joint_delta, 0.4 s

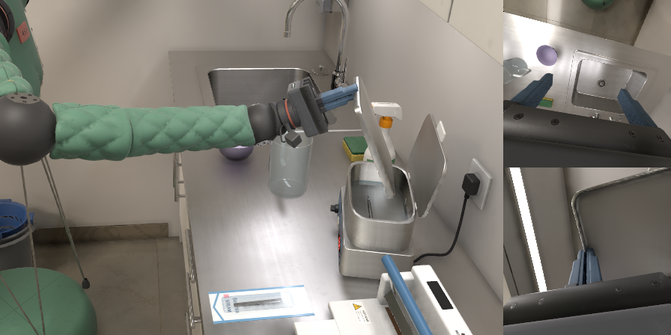R joints 102 74 -114 105 -42 -61 36, 878 -592 1282, 85 -25 46, 44 -12 -89, 3. L joints 114 32 -87 109 115 -97 80, 642 11 1347, 0 0 -100, 0 100 0, 110. Torso joints 731. Camera 465 -1725 1797, 16 84 -51, 99 -15 5

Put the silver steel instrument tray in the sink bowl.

R548463494537686523372498 L499501499501499501500500 T502
